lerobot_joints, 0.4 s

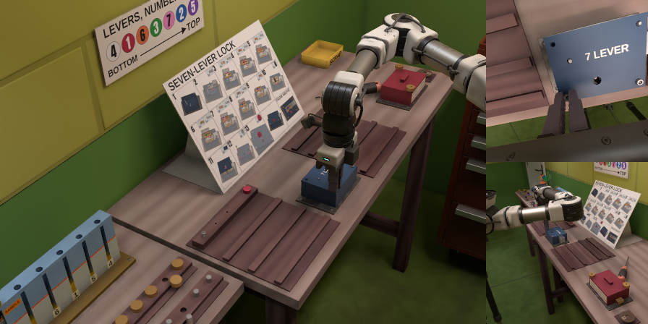R joints 26 93 -87 130 -85 90 -83, 527 231 53, -1 0 -100, 11 -99 0, 7. Torso joints 643. Base. Camera 15 1150 882, 52 -61 -59, -78 -63 -4
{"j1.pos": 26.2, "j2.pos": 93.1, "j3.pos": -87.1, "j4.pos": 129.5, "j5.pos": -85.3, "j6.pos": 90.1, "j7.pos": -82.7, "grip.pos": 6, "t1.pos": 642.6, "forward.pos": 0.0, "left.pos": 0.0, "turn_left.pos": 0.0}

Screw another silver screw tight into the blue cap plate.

{"j1.pos": 26.3, "j2.pos": 94.8, "j3.pos": -87.9, "j4.pos": 129.4, "j5.pos": -84.5, "j6.pos": 88.5, "j7.pos": -30.5, "grip.pos": 0, "t1.pos": 642.2, "forward.pos": -0.1, "left.pos": 0.1, "turn_left.pos": 0.0}
